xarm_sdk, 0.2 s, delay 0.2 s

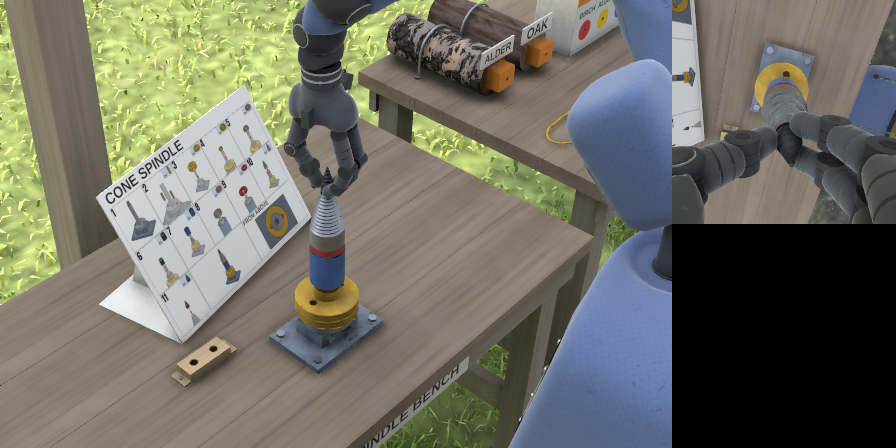R 658 -93 333, -3 -1 -100, -98 -20 3, 8, tips 0 -16 175, 15 14 177, -15 15 177. Base. Camera -255 856 1297, 53 -57 -62, -73 -69 1
arm.set_servo_cartesian([657.7, -93.3, 333.2, 178.0, 0.0, -78.2])
arm.set_gripper_position(44)
arm.move_thumb(0.0, -15.9, 175.0)
arm.move_index(15.2, 13.9, 177.2)
arm.move_middle(-15.2, 15.1, 177.4)
base.move(0.0, 0.0, 0.0)

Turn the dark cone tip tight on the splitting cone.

arm.set_servo_cartesian([658.4, -96.5, 333.9, 178.4, -0.2, -120.1])
arm.set_gripper_position(0)
arm.move_thumb(0.0, 1.3, 168.0)
arm.move_index(15.2, -1.0, 170.8)
arm.move_middle(-15.2, -1.0, 171.1)
